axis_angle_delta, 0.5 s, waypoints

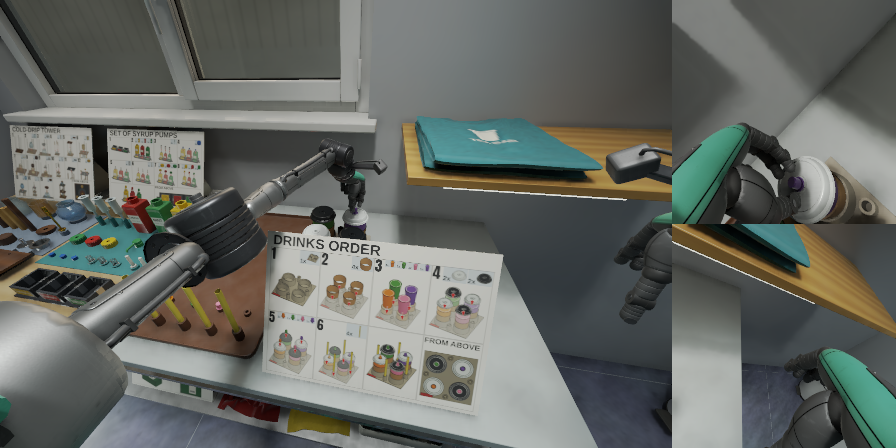R 426 -285 295, 0 0 -100, 89 -46 0, 96, tips 15 -12 123, 21 106 124, 4 106 125, -13 107 122, -28 104 102. L 743 145 158, -3 1 -100, -99 14 3, 21, tips 14 -29 125, 24 -65 125, 6 -65 125, -10 -42 58, -22 -41 52. Base. Camera 125 24 553, 77 23 -59, 27 -96 -2

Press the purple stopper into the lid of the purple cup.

right position: 0.0 0.0 0.0
left position: -1.3 1.1 -0.2; rotation: -0.45 0.89 0.10 0.1; gripper: 2.4; thumb: 0.1 0.2 0.0; index: 0.0 -0.2 0.0; middle: 0.0 -0.1 0.0; ring: 0.0 0.2 0.8; little: 0.1 0.1 0.7
base: 0.0 0.0 0.0
